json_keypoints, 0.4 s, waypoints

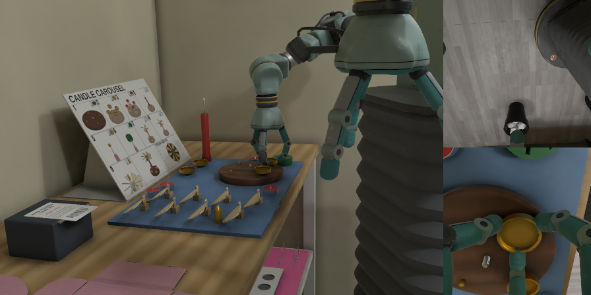R 283 -485 47, -1 2 -100, -50 87 2, 37, tips 0 -25 145, 24 14 146, -23 14 146. L 347 290 255, 0 0 -100, 0 -100 0, 142, tips 0 82 147, 71 -41 147, -71 -41 147. Base. Camera 590 781 389, -13 -96 -23, -99 15 -4
{"right": {"points": [284.9, -487.5, 167.1, 297.6, -509.7, 46.4, 269.2, -460.4, 47.8], "thumb": [0.0, -24.7, 145.1], "index": [24.5, 14.3, 145.6], "middle": [-22.6, 13.6, 145.7]}, "left": {"points": [347.0, 290.2, 374.8, 346.8, 209.0, 254.9, 346.8, 371.1, 254.6], "thumb": [0.0, 82.0, 146.6], "index": [71.1, -41.1, 146.5], "middle": [-71.1, -41.1, 146.5]}, "base": [0.0, 0.0, 0.000]}

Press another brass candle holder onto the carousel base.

{"right": {"points": [285.3, -487.3, 170.4, 294.0, -502.9, 49.9, 272.9, -466.3, 51.0], "thumb": [0.0, 4.9, 128.4], "index": [-13.7, -7.8, 118.7], "middle": [15.1, -8.4, 117.0]}, "left": {"points": [348.1, 289.2, 374.7, 347.9, 208.1, 254.8, 347.8, 370.2, 254.7]}}
